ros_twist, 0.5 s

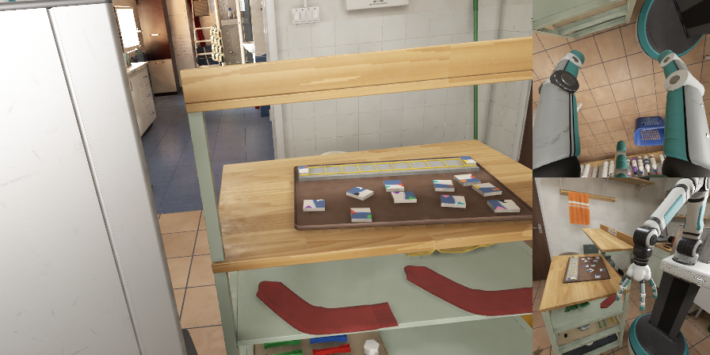R 516 -54 227, 0 0 -100, 0 100 0, 158, tips 0 -90 147, 85 -28 147, 53 73 147, -53 73 147, -85 -28 147. Base. Camera -477 -96 496, 85 -36 -38, -42 -91 -9

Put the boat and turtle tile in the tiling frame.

twist: {linear: {x: -0.001, y: 0.001, z: 0.000}, angular: {x: 0.00, y: 0.00, z: 0.00}}
gripper: {position: 0.158}
thumb: {thumb_x: 0.000, thumb_y: 0.000, thumb_z: 0.000}
index: {index_x: 0.000, index_y: 0.000, index_z: 0.000}
middle: {middle_x: 0.000, middle_y: 0.000, middle_z: 0.000}
ring: {ring_x: 0.000, ring_y: 0.000, ring_z: 0.000}
little: {little_x: 0.000, little_y: 0.000, little_z: 0.000}
cmd_vel: {linear: {x: 0.199, y: 0.187}, angular: {z: -0.498}}
